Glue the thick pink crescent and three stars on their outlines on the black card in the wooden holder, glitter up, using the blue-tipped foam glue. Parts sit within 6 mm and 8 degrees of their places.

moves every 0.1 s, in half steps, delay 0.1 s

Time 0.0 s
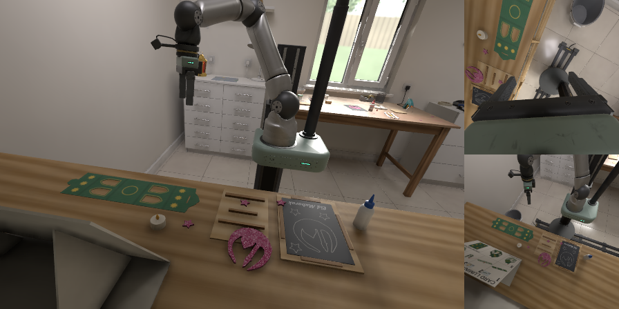C528 R468549423496600491463507593110e520478503

hold
B500496500
B500487500
B500474500
B500461499
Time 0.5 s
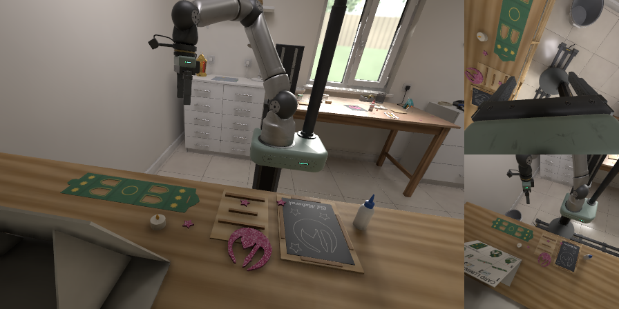C528 R465549423496600491463507593110e518478503

B500450499
B500443499
B500439500
B500438500
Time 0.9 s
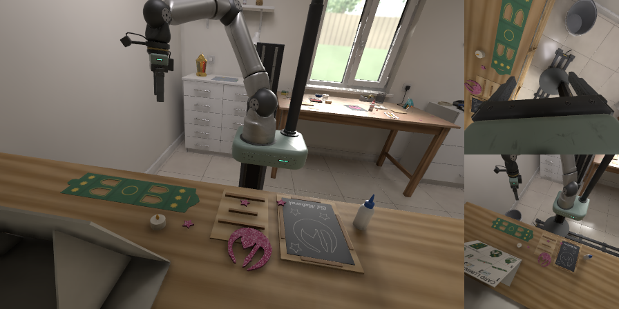C528 R439549427496600491463507593110e491478507

B500439499
B501444499
B501451499
B500460500
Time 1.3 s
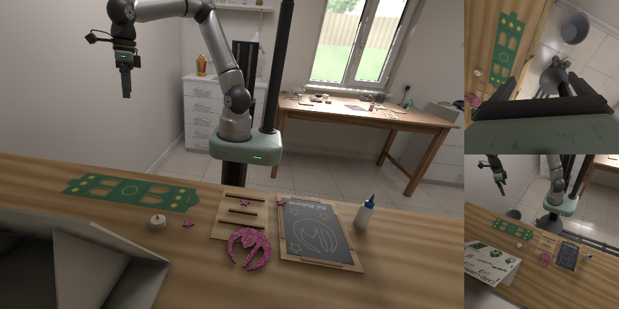C528 R414549430496600491463507593110e466478510

B500471500
B500484500
hold
hold
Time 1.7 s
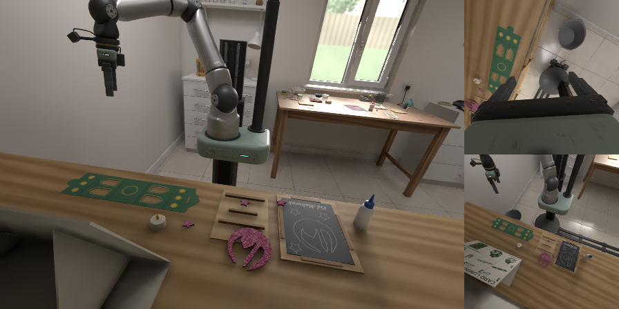C528 R405549432496600491463507593110e457478511

hold
hold
hold
R514504497503498503500
R531508492508494506465
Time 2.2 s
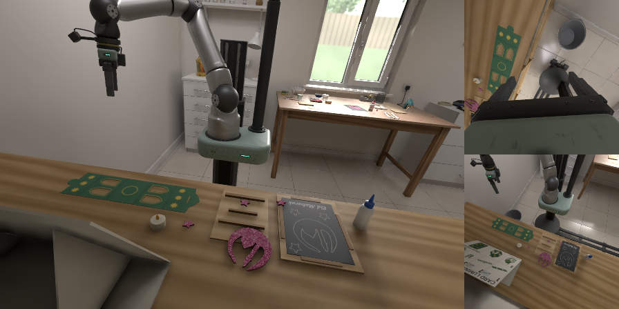C528 R406549431496600491463507593110e458478511

R554512487512490514500
R572516482515484519500
R584518479515480521500
R585520477514478523500
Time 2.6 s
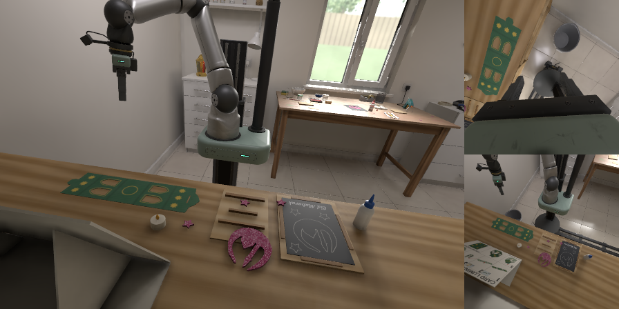C528 R417551429487599499456495590075e465473507

R583520478510476524500
R579518477506474523500
R573518478501472522500
R572516476499472523500
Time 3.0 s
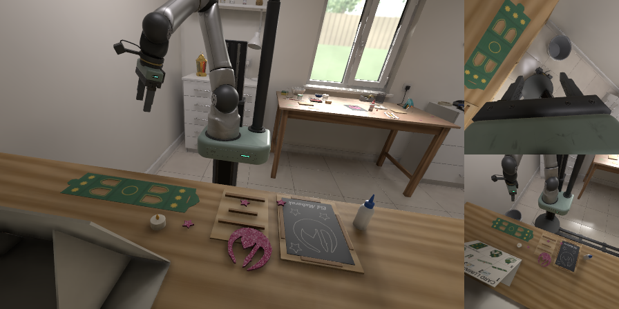C528 R437556423466594502441477578075e474469505

R572516474499472521500e501498498
R569516473497470519500e500498492
R569516464494468518500e506494482
R571516456494468516500
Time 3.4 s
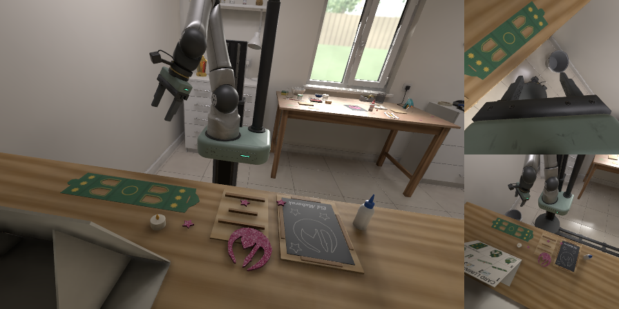C528 R452560417452587491430468564075e476468502

R575518444493468514500
R580518439493468512500
R586516438492470510500
R588516441492470508500
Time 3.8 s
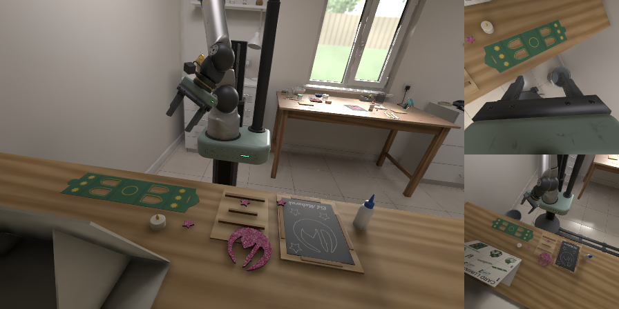C528 R467563406447581477421463549075e481465494

R591516445490470509500
R595518450490470509500
R599518457489470507500
R600516463487470505500
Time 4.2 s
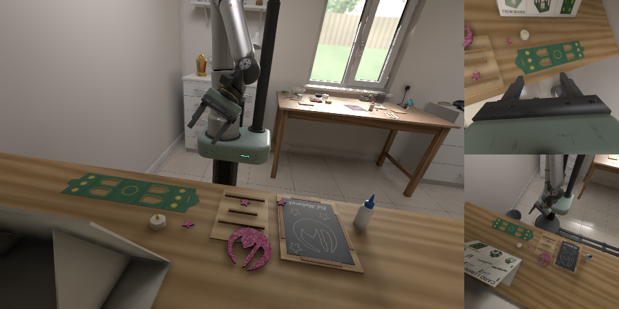C528 R487567394448575459415459533075e492463481

R603518468486472503500
R605520474486472501500
R606520478484472500500
R605522484483472498500
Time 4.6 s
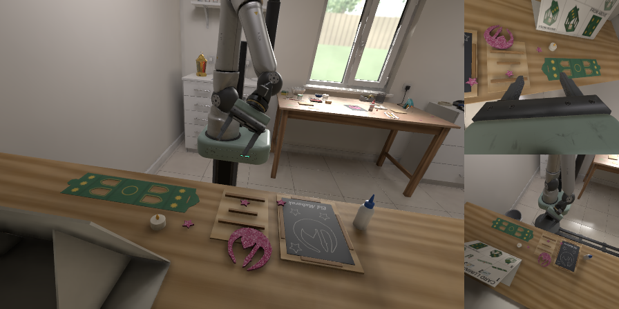C528 R513571386458568439410459516075e506463470

R606526488483474498500
R606528495480474495500
R607532498479472491500e574518476
R603534501481472488500
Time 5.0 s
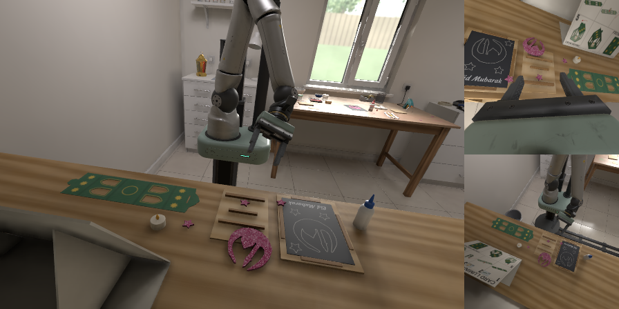C528 R533576384471560425408462505075e517465464

R602534497482476486500
R600532490483480482500
R602530481485482479500
R603528477486484479500
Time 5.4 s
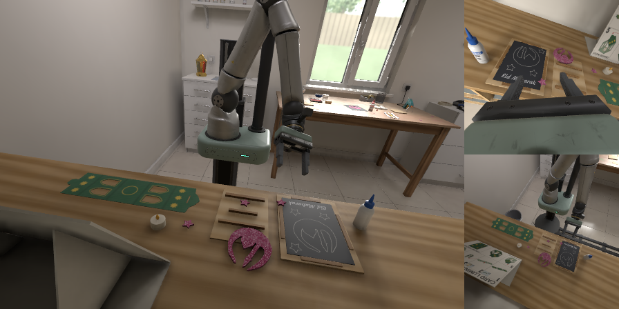C528 R556584383491550414404472493075e533472458

R602526473488486476500
R602524471488488476500e564546474
R598524472490488476500
R591522476490490476500
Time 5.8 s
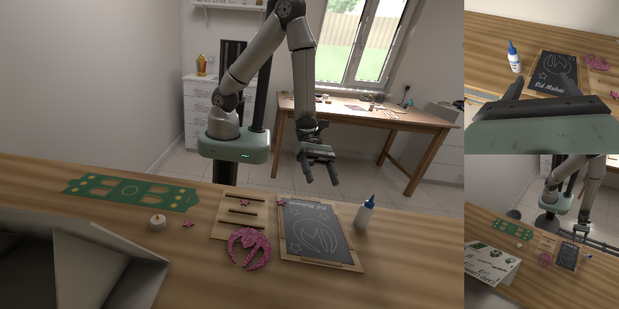C528 R579590377509542410402487485075e548481452

R566516482493492481500
R542510488495494489500
R517502494
hold
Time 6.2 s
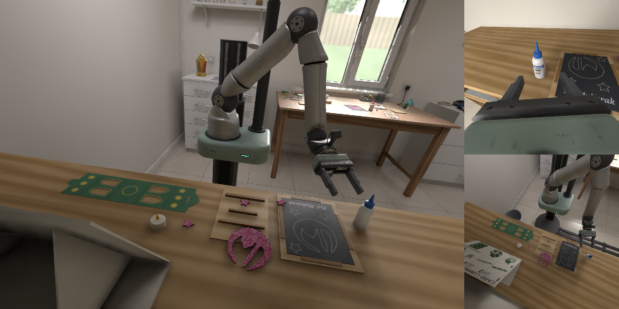C528 R595594373520534408402500479075e557489447

R500500500
hold
R500502498
R501502489
R505506478
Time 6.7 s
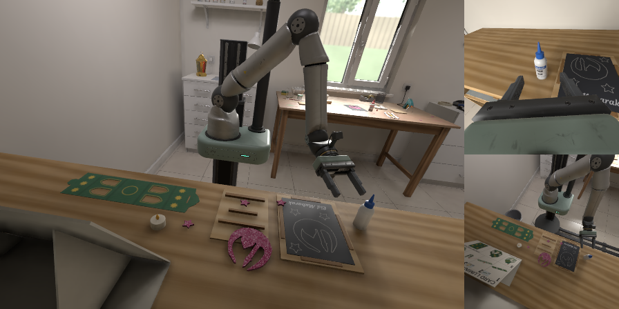C528 R595594372520534408402500478075e557490446

R511512460
R515516445
R517520434
R517520434
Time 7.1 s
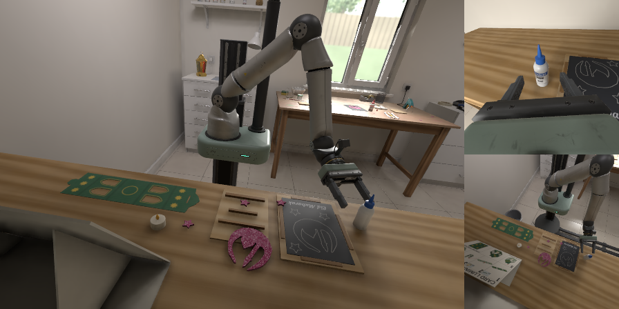C528 R598597361520534408402499479075e559495440

R514520447
R509514461
R504508476
R501504489
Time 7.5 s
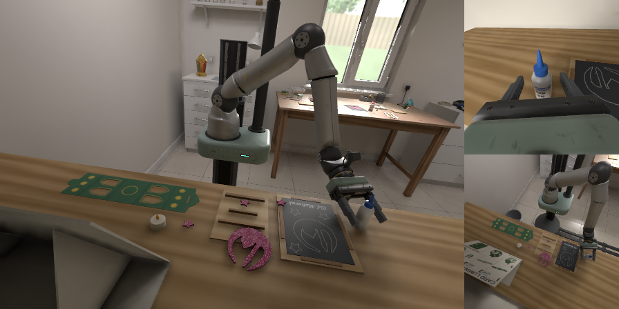C528 R600601352520534408402499479075e560499436

R501500498
R500500500500500498460
R500500500500500498460
R500500500500500500462
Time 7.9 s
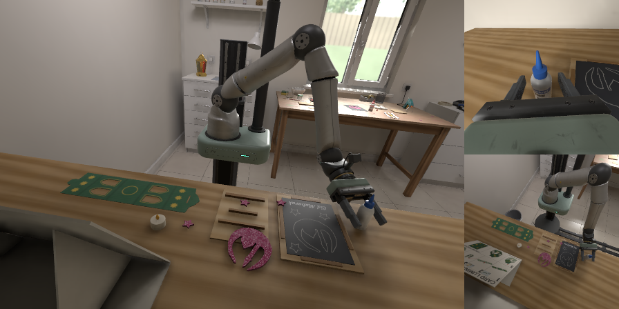C528 R600601351520534408402500479052e560500435

hold
R500498500
R500488500
R500474500500500500495
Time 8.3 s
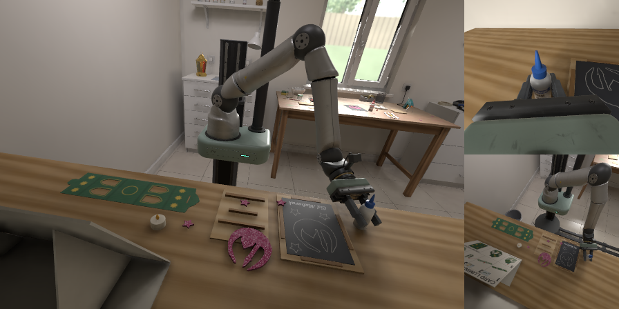C528 R600600351520534408402500479033e560499435

R500454500501502498500
R498442500502504491500
R492448500505512478500
R485464498508520465500e480476511
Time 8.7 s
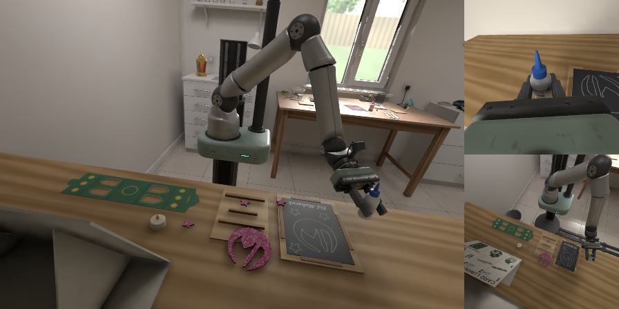C528 R599589351519534408402509483033e554492438

R483482496509528452500e486488501
R479492497509534446500
R476498496510538442500
R479498497510538440500
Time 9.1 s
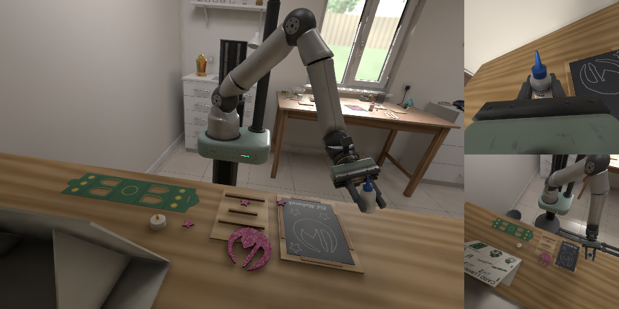C528 R595587350511535407409541504033e552490438

R479500497508536440500
R477500497506536441500
R477500497504536441500
R477500497502538442500
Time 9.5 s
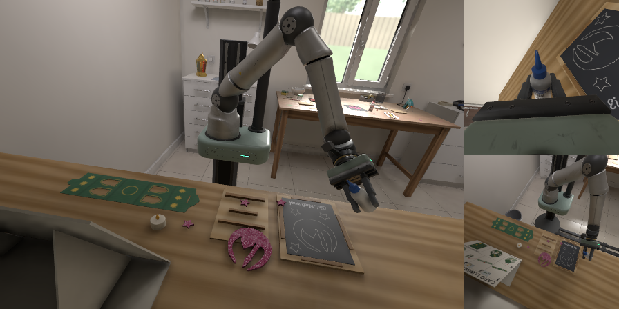C528 R590587350502537407442576529033e549490435

R479502497502538442500
R479502497502538442500
R477502497500538442500
R477504497498540443500
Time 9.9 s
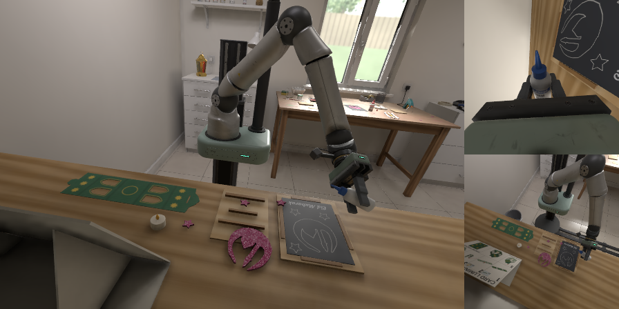C528 R585587349491540409497592540033e546490432

R477504497496540443500
R479504499496540441500
R479504499494540442500
R479504499492540444500
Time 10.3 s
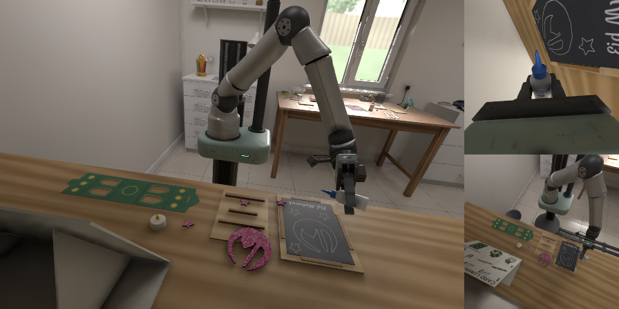C528 R581588349482542411542585532033e545491430

R477504497492542444500
R477506497491542445500
R479506499489542447500
R479506499489544447500
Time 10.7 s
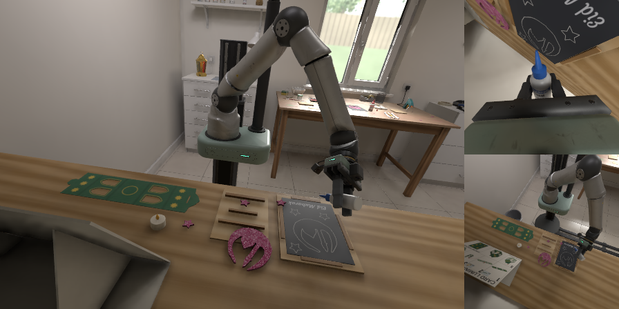C528 R576589349473546415579560507033e544491428

R477508499489544445500
R479508499487544448500
R482506500486542452500
R482508500487538456500
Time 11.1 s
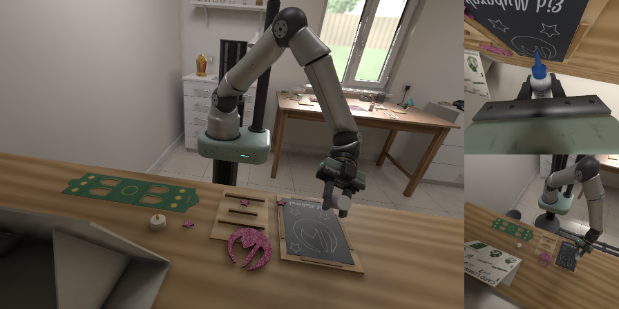C528 R571590348465550421593523473033e542492426

R485506499490530467500
R492502500493520479500
R498500500495510489500
R498500500
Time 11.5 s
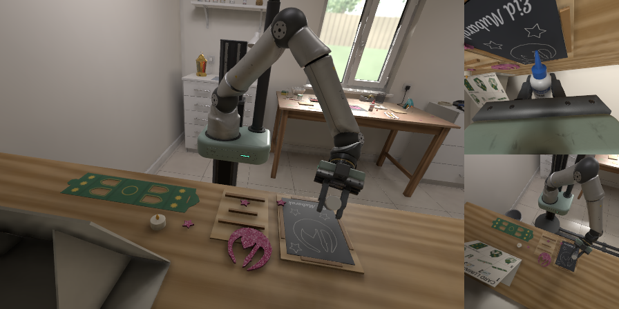C528 R569592349461553425589500454033e542492425

hold
hold
R493516489
R486532479
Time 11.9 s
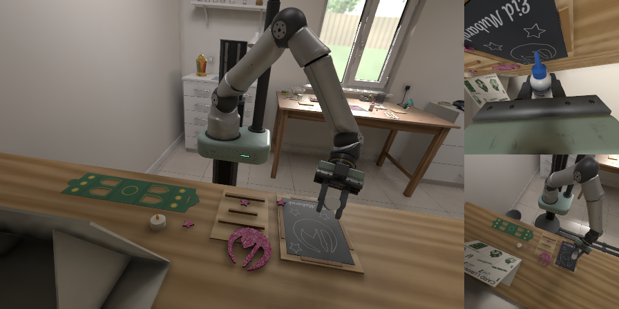C528 R568592348461553425589500454033e542492425

R486534479
R491526488
R497518495
R500512498
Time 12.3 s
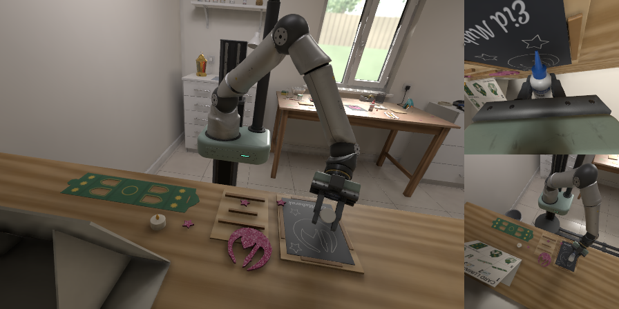C528 R566599345461553425589500454033e543497421

hold
hold
R500494500
R499490496
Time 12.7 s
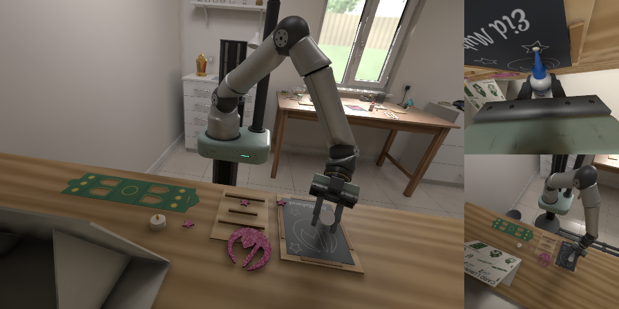C528 R566600345461553425589500454033e543497421

R497490472
R497494445
R496498433
R496500435
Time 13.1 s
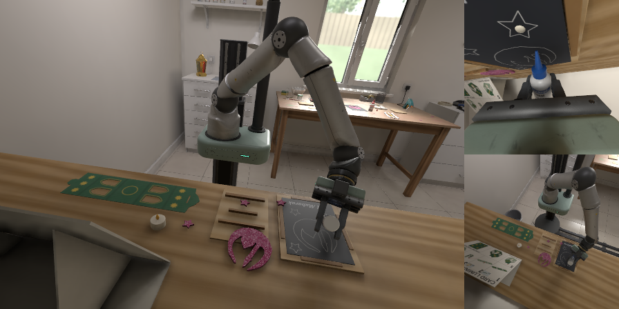C528 R565598335461553425589500454033e542499418

R495504448
R498506466
R500506484
R501508494
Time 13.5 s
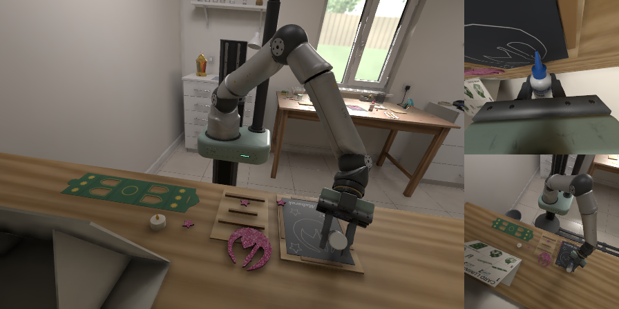C528 R564599327461553425589500454033e542503415

R500506500
hold
R500494500
R500488502
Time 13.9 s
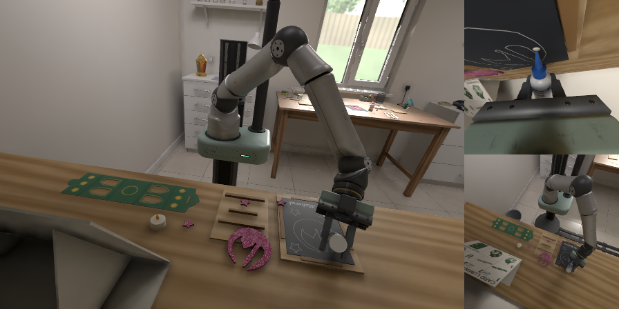C528 R564599326461553425589500454033e542503414

R504482507
R507482513
R504488509
hold
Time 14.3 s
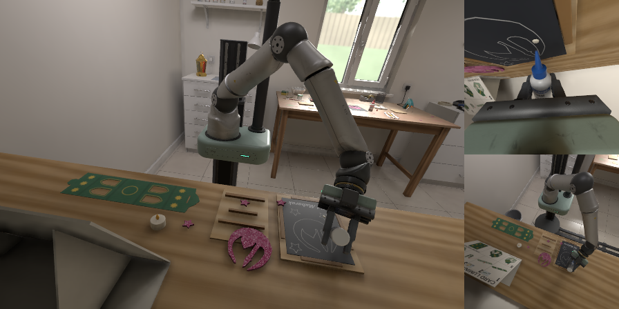C528 R565596328461553425589500454033e541501416

R500500500
hold
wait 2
R470500487
R440500474
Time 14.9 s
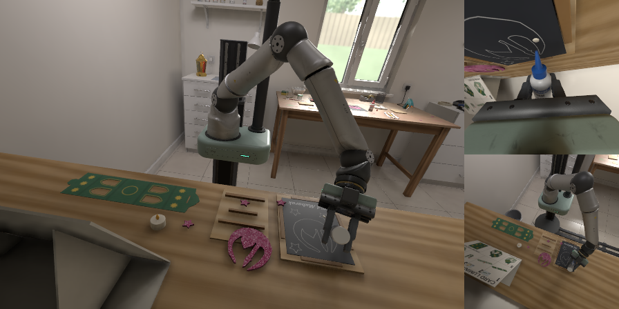C528 R566596328461553425589500454033e541501416

R426502469
R431506472
R431506472
R433508471
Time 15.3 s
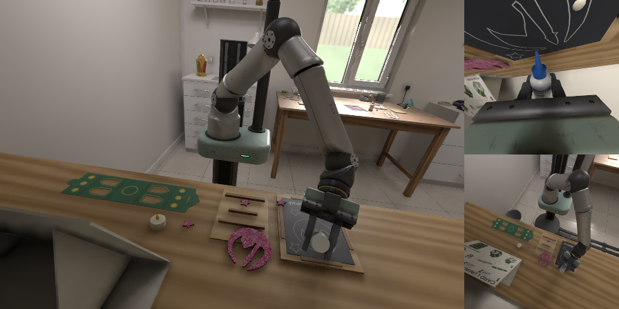C528 R549597321461553425589500454033e534499413

R445508477
R461510485
R482510492
R493510498
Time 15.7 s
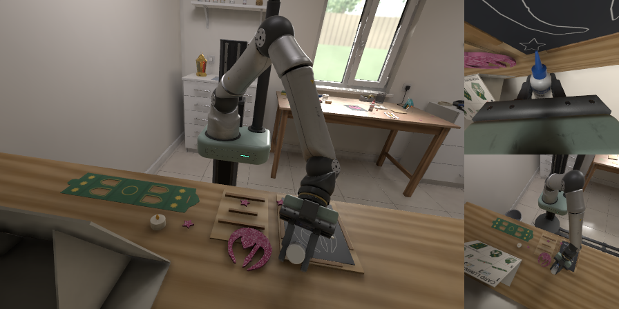C528 R539599317461553425589500454033e531499411

hold
hold
R502494501
R503490505
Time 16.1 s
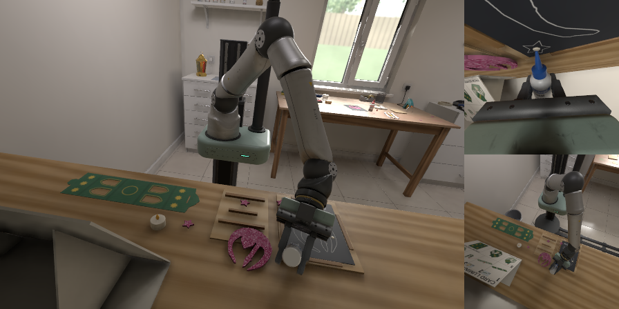C528 R538600317461553425589500454033e530500411

R514490532
R522494556
R521498552
R512506534
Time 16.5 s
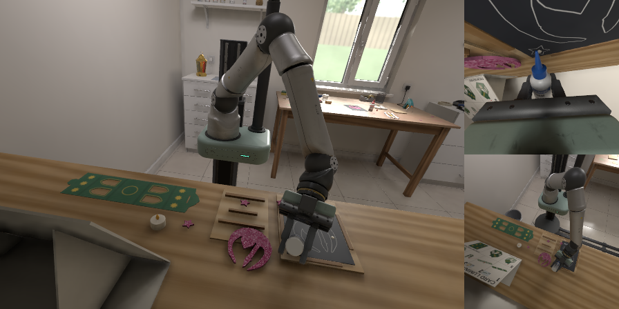C528 R541598324461553424589500454033e532497414

R506510517
R503508505
R500506500
hold
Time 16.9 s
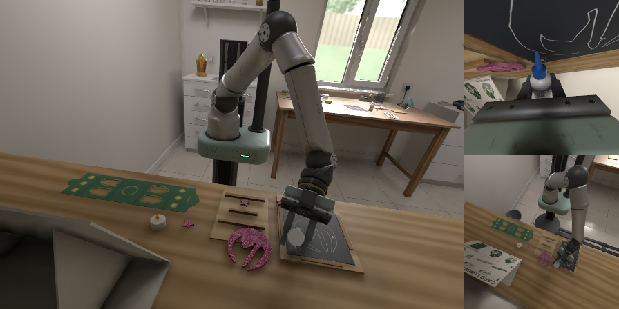C528 R543599328461553425589500454033e533496415

R500494500
R504490499
R526490504
R545494507
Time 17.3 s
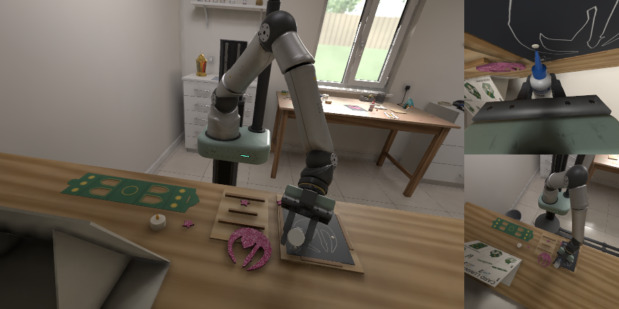C528 R543599328461553425589500454033e533496416

R543500508
R526506504
R513508501
R504508501
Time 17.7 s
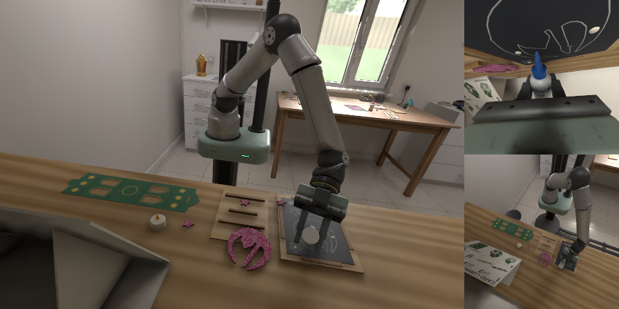C528 R551599329461553425589500454033e536497416

R500506500
hold
R500494500
R501490504
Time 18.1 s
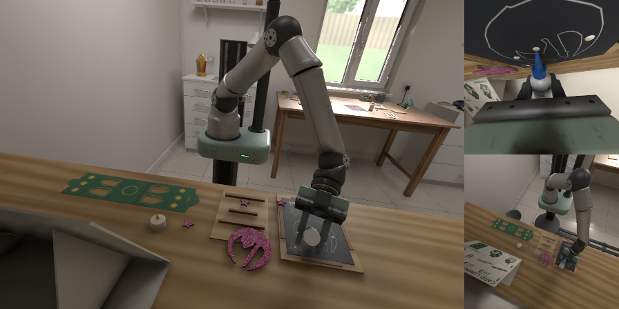C528 R552600329461553425589500454033e537498416

R507490521
R513494538
R513500538
R508506525
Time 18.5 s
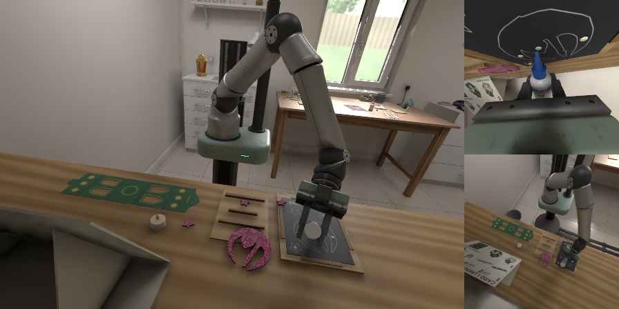C528 R554598335461553425589500454033e538496419

R505508511
R501508504
R500506500
hold
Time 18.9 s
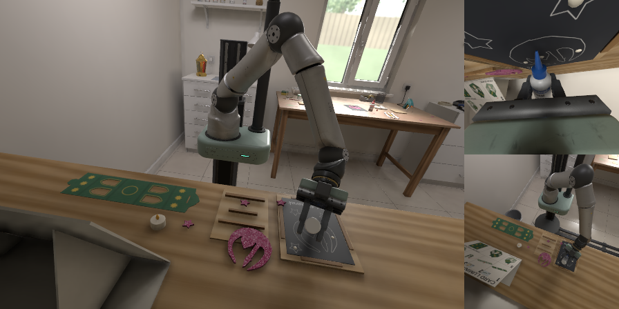C528 R555600337461553425589500454033e539496419

R500494500
R495490503
R474490529
R455494550
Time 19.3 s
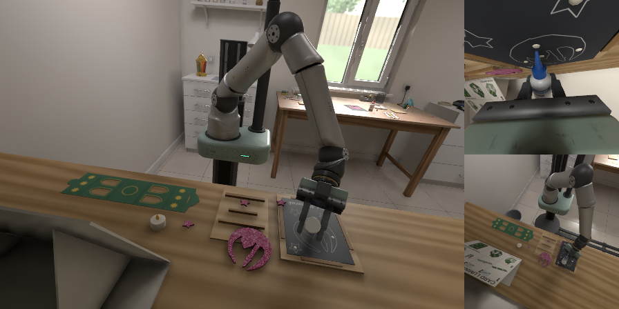C528 R554599338461553425589500454033e538495419

R458498547
R473506531
R487510515
R495508505
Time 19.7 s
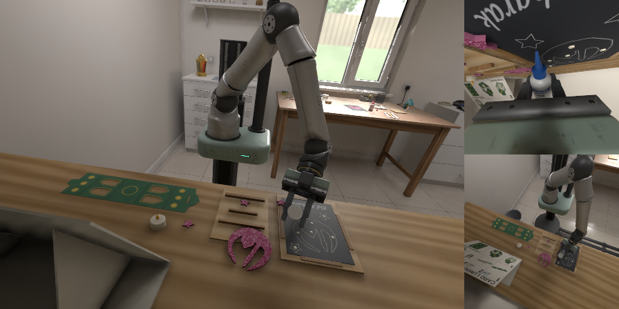C528 R546599347461553425589500454033e535490423

R500506500
hold
R500494500
R500486502
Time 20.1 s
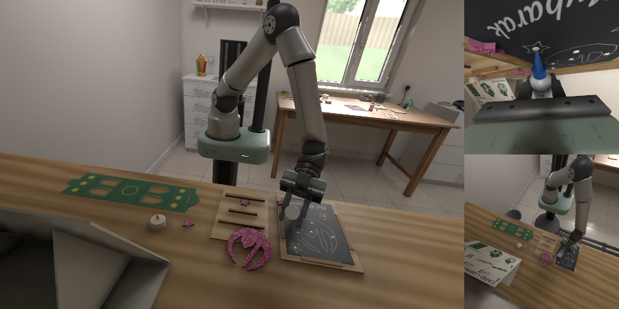C528 R546600347461553425589500454033e535490423

R507472513
R512462522
R508472517
hold
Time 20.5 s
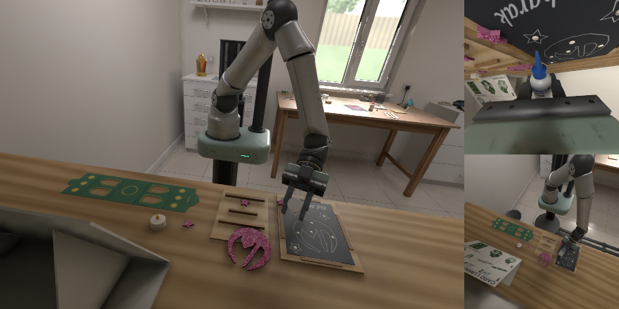C528 R547594350461553425589500454033e534487427

hold
R500498500
R500498500502498501500
R506498501504494507500
